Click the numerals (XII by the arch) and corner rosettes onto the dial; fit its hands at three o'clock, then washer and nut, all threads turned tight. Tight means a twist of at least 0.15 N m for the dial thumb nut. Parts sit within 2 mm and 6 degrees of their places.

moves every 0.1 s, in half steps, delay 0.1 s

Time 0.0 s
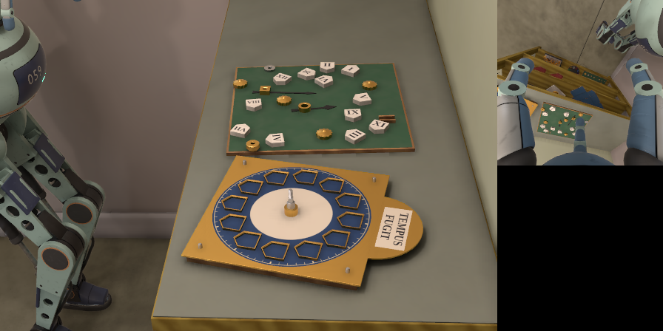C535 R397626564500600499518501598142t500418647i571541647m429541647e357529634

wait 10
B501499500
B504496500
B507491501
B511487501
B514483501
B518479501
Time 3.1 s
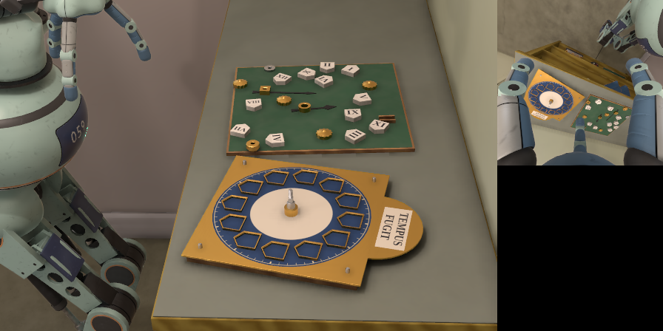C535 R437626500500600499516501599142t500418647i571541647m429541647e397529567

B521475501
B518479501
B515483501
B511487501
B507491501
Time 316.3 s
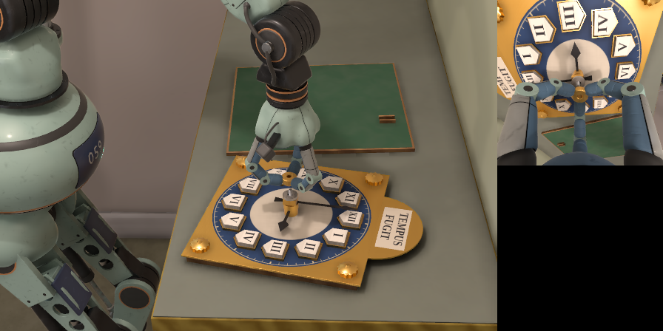C535 R507674489500600500434500575018t500483632i515508632m485508632e451556525

R501500496500488500500
hold
R500502500500498500500
R500502500
hold
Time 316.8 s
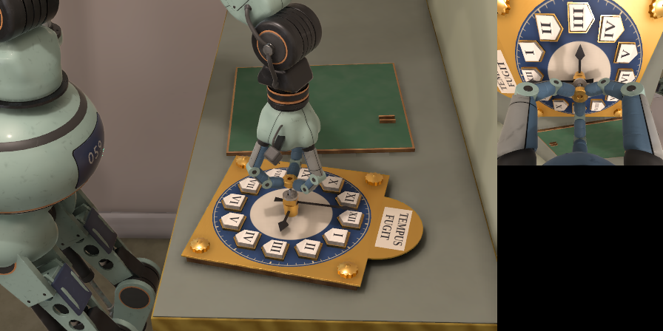C535 R507674488500600500430500571018t500483632i515508632m485508632e452557525

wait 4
R500502500
R501506498
R501508498
R501506498
R500506500
R500506500i491495494
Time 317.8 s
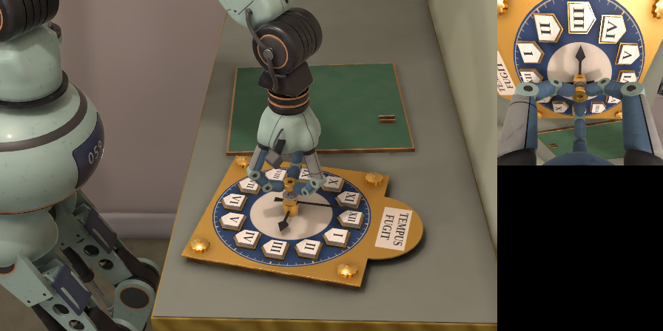C535 R507676488500600500430500571018t500483632i515508632m485508632e452558525

R500506500
R500506500
R500506500
R500506500
hold
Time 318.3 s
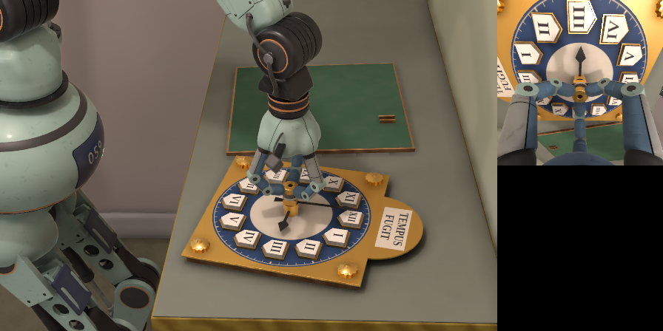C535 R507677488500600500430500571018t500483631i515508632m485508632e453558524

hold
hold
R500502500500526500500
R500502500500556500500
R500502500500582500500
R500502500499600502500
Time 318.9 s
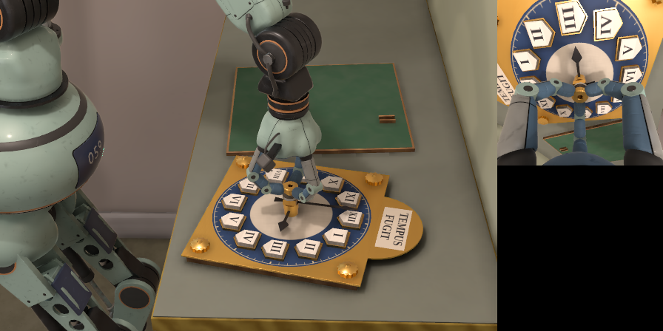C535 R507677488500600500452500588018t500483631i515508632m485508632e453558524

R500502500499610502500
R500502500499612502500
R500502500500612500500
R500502500500612500500
R500502500500612500500
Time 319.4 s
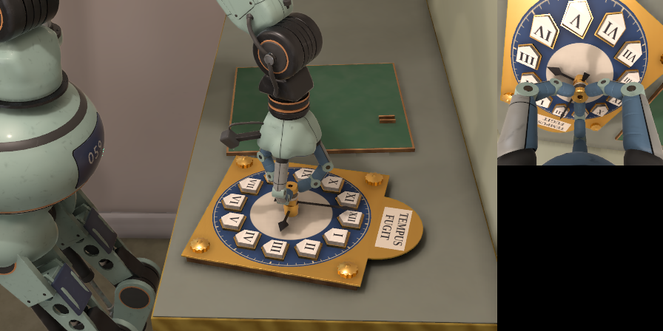C535 R507677488500600500550500587018t500483631i515508632m485508632e453558524

R500502500499612502500
R500502500499612502500
R500502500500610500500
R498502499500610500500
R498502499500612500500
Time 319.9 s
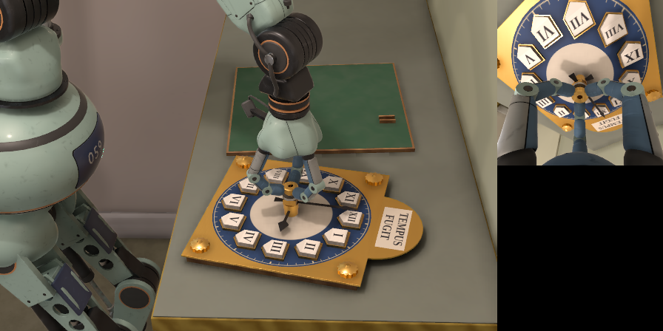C535 R508677488500600500600500500018t500483631i515508632m485508632e453559524

R500502500499612502500
R500502500499612502500
R500502500500612500500
R500502500500612500500
R500502500500612500500
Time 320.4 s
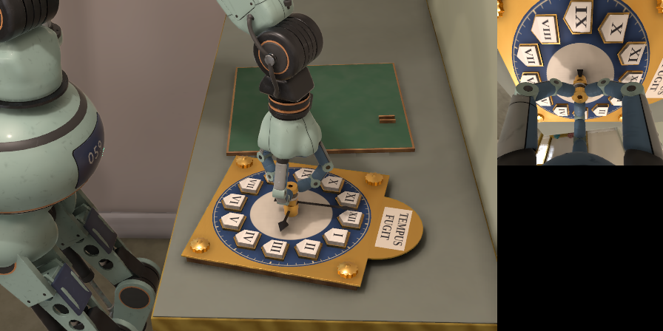C535 R508677488500600500551500414018t500483631i515508632m485508632e453559524

R500502500499614502500
R499502502499612502500
R499502502497612501500
R500502500498612499500
R500502500500612500500
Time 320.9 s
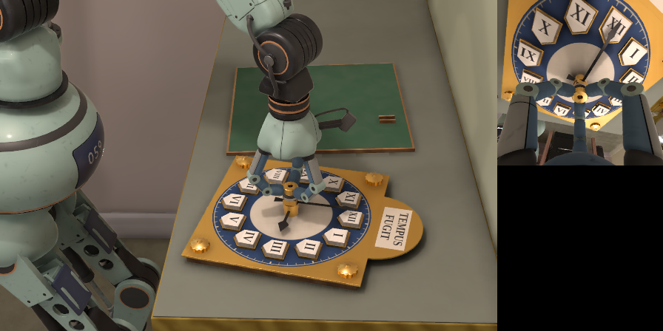C535 R507678488500600500451500413018t500483631i515508632m485508632e453559524

R500502500499612502500
R500502500499610502500
R500502500499612502500
R500502500498608499500
R500502500498592499500
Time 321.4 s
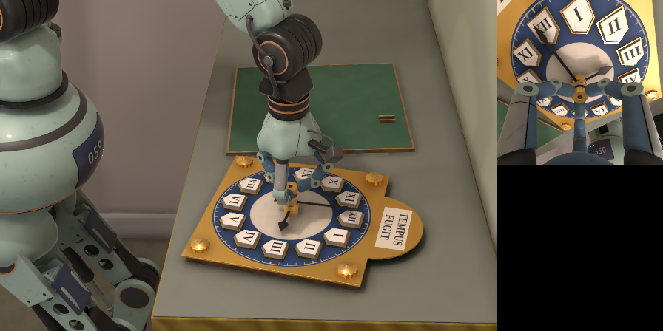C535 R507678488500600500400500499018t500483631i515508631m485508632e453559524

R500502500500568500500
R500502500499538502500
hold
R500502500500502500500
hold
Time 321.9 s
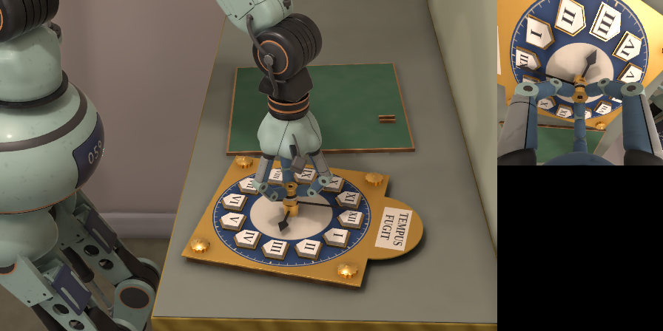C535 R507678488500600500408500540018t500483631i515508631m485508632e453559524

hold
Rt500505497i493496496m506496496
Rt500502499i497499499m502498499
Rt500499500i501500500m499500500
Rt500497500i503501500m498501500
Rt500497500i503501500m498502500
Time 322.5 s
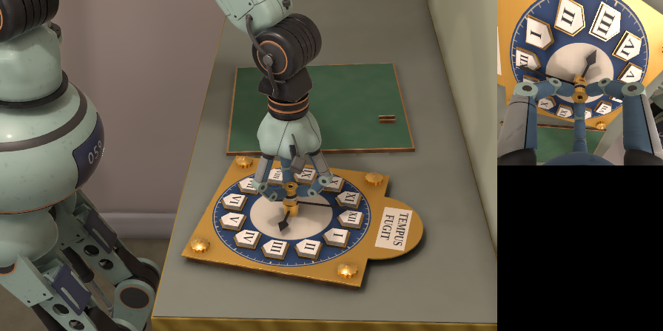C535 R507678488500600500409500540021t500481632i516509632m484508632e453559524

hold
Ri501501500m499501500
Ri501501500m499501500
R500498500500496500500t500499501
R500492500500484500500i501501501
R502486501500470500500
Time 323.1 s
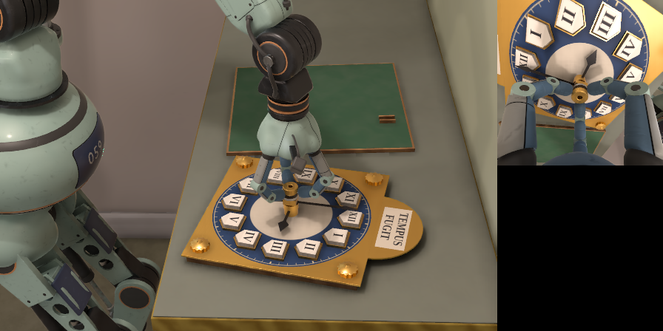C535 R507678488500600500407500538026t500479632i518510632m482510632e453558524

R502488501500460500500
R500496500500450500500
R500500500501428498500
R500500500503404499500
R501498498502392501500
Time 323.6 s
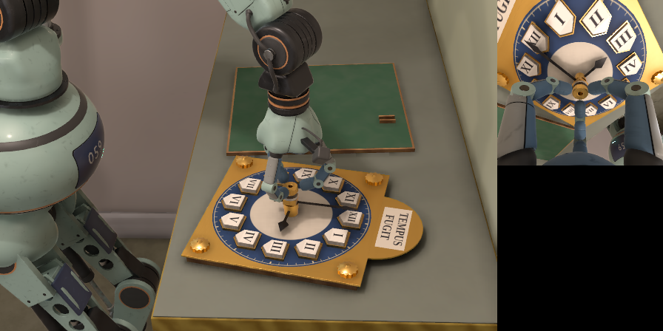C535 R508676488500600500401500486027t500478632i519510633m482510632e452558525

R501500498500390500500
R500500500501388498500
R499500502501388498500
R500500500501388498500
R500500500500388500500
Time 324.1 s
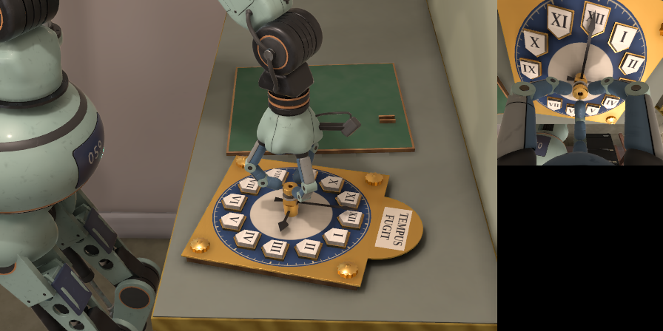C535 R508676488500600500462500407027t500478632i519510633m482510632e452558525

R500500500500390500500
R500500500502390501500
R500500500503388499500
R500500500501390498500
R500500500501388498500
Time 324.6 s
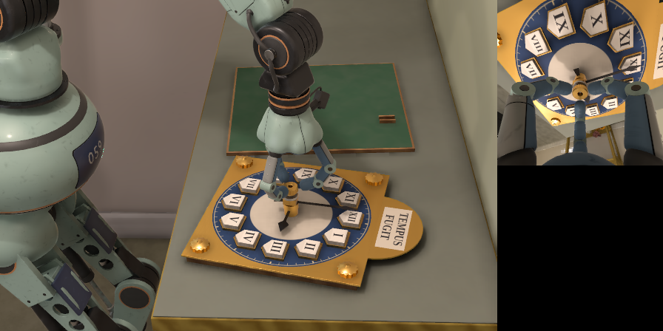C535 R508676488500600500560500420027t500478632i519510633m482510632e452558525

R500500500500386500500
R501500498500388500500
R500500500500390500500
R500500500500390500500
R500500500501388498500
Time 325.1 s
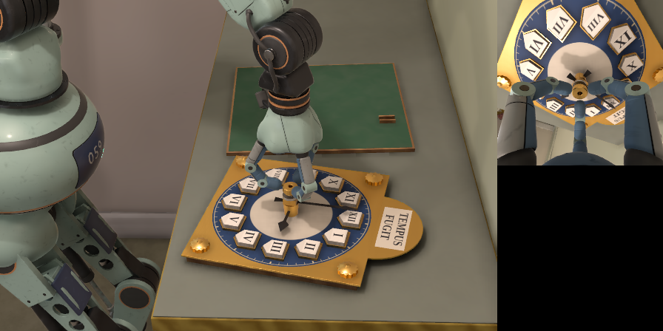C535 R507676488500600500599500513027t500478632i519510633m482510632e452558525

R500500500503388499500
R500500500500390500500
R500500500500390500500
R500500500500388500500
R500500500501388498500
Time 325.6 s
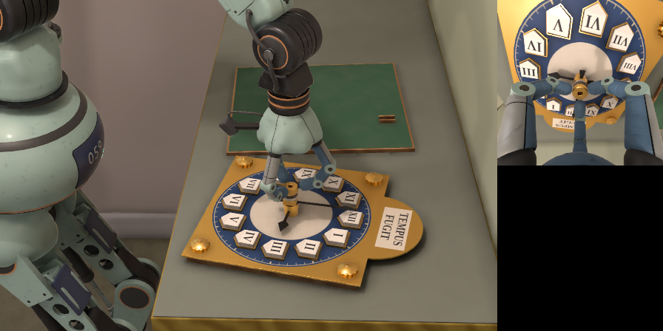C535 R508676488500600500539500592027t500478632i519510633m482510632e452558525

R500500500501388498500
R500500500500390500500
R500500500500394500500
R500500500500416500500
R500500500500444500500
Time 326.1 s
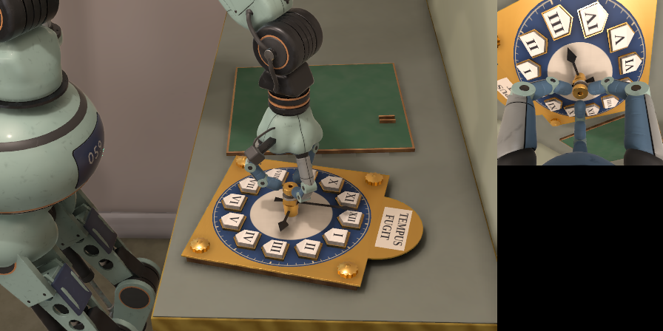C535 R508676488500600500443500582027t500478632i519510633m482510632e452558525

R500500500500470500500
hold
hold
Rt500505500i495498500m504498500
hold
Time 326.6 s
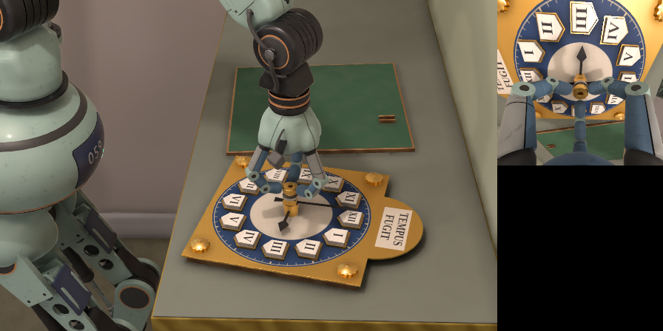C535 R508676488500600500428500570027t500478632i519510633m482510632e452558525

Rt500505500
Rt500504500m504498500
Rt500499500i498499499m501500500
Rt500501498i495497497m503498498
Rt500502498m504497497
R500502500
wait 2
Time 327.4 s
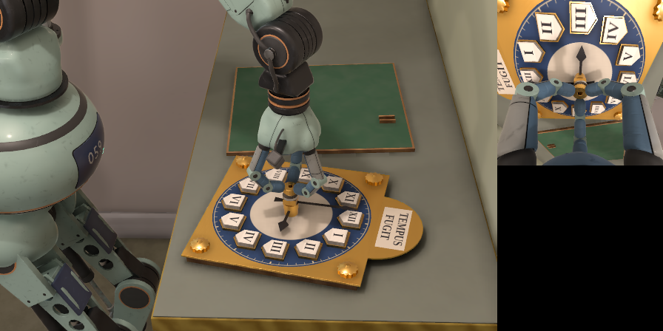C535 R507676488500600500429500570018t500483632i515509633m485508632e452558525

R500502500500526500500
R500502500500556500500
R500502500500582500500
R500502500500602500500
R500502500500610500500
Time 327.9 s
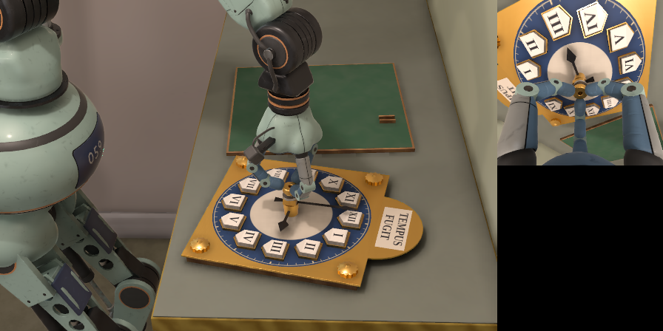C535 R508676488500600500477500597018t500483632i515508633m485508632e452558525

R500502500499612502500
R500502500499612502500
R500502500500612500500
R500502500500614500500
R500502500499612502500
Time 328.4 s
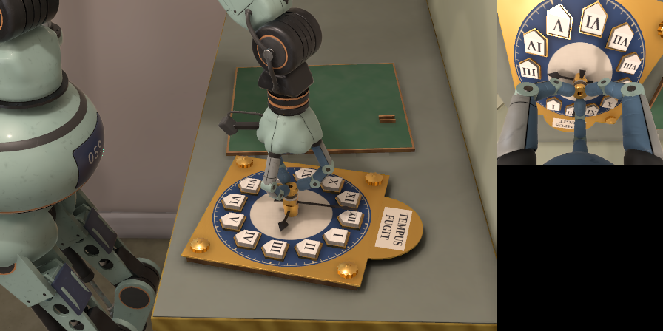C535 R508676488500600500565500576018t500483632i515508633m485508632e452558525

R500502500499612502500
R500502500500610500500
R500502500500612500500
R500502500499610502500
R500502500499612502500
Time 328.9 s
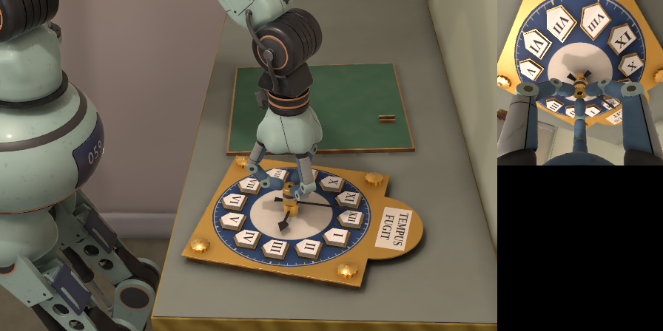C535 R508676488500600500598500481018t500483632i515508633m485508632e452558525

R500502500500612500500
R500502500500612500500
R500502500499612502500
R500502500497610501500
R500502500498610499500
